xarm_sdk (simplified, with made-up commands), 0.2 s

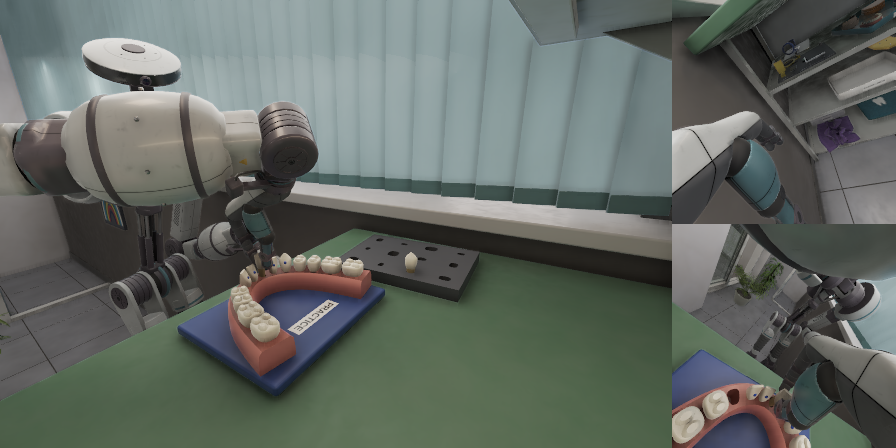R 599 -289 1186, 3 16 -99, -93 37 3, 2, tips 21 42 153, 24 74 155, 9 56 78. L 353 126 846, 0 0 -100, -100 0 0, 119, tips 21 14 152, 30 -130 154, 6 -130 154. Base. Camera 933 -763 1423, -33 89 -30, 94 34 -4
right.set_servo_cartesian([598.6, -289.0, 1185.9, 178.3, 9.2, -111.7])
right.set_gripper_position(18)
right.move_thumb(21.1, 42.0, 152.8)
right.move_index(23.9, 73.7, 154.7)
right.move_middle(8.6, 56.1, 78.3)
left.set_servo_cartesian([353.5, 126.0, 846.0, -180.0, 0.0, -90.0])
left.set_gripper_position(850)
left.move_thumb(21.4, 13.5, 151.9)
left.move_index(30.0, -129.6, 153.6)
left.move_middle(5.8, -130.1, 154.5)
base.move(0.0, 0.0, 0.0)

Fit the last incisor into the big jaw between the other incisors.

right.set_servo_cartesian([598.6, -289.0, 1171.9, 178.3, 9.1, -112.2])
right.set_gripper_position(0)
right.move_thumb(22.4, 55.8, 148.4)
right.move_index(26.0, 60.6, 150.0)
right.move_middle(8.6, 56.1, 78.2)
left.set_servo_cartesian([353.4, 126.0, 845.6, -180.0, 0.0, -90.0])
left.move_index(30.0, -129.5, 153.6)
base.move(0.1, 0.0, 0.0)
